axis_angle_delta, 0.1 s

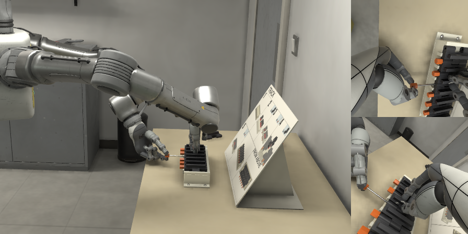R 613 -385 65, 1 3 -100, 36 93 3, 5, tips 16 38 135, 26 60 136, 7 59 136, -11 43 72. L 515 -353 42, 41 -87 -27, -10 -33 94, 3, tips 16 -36 134, 18 -62 135, 7 -48 68, -11 -46 60. Base. Camera -53 -1755 645, 38 88 -30, 92 -39 2

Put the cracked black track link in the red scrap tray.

right position: 0.0 -0.1 -0.1; gripper: 0.0; thumb: 0.2 1.6 -0.6; index: -0.2 -0.9 -0.3; middle: -0.1 -0.6 -0.4; ring: 0.0 0.0 -0.3
left position: 0.0 0.0 0.0; gripper: 0.9; thumb: -0.1 0.5 0.0; index: -0.1 -0.6 0.0; middle: 0.0 0.0 0.2; ring: 0.0 0.1 0.4
base: 0.0 0.0 0.0
